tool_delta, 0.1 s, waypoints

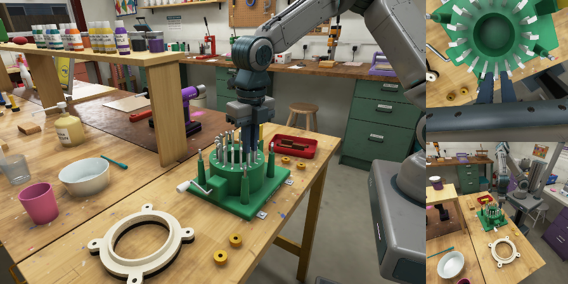R 80 295 560, 0 100 0, 87 0 49, 11. Camera 1312, -2 44 90, 100 4 0

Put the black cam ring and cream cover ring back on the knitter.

R499498487500500500500
